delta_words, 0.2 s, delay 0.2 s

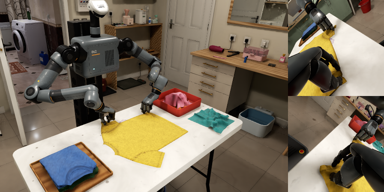R -197 719 1120, 0 100 1, 72 -1 69, 5, tips 17 32 122, 25 62 123, 6 44 72, -13 40 64. L 45 719 1263, 0 100 0, 73 0 69, 6, tips 17 -31 122, 25 -64 124, 6 -44 72, -13 -40 64. Base. Camera 735, 2 43 90, 100 -4 0

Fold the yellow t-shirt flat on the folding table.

R down 2 near 1 tipaway 0 open 18t500487502i501511502m500500502r500500502 L right 1 down 3 tipaway 0 open 16t499512502i500491502m500500503r500500502 B500500500
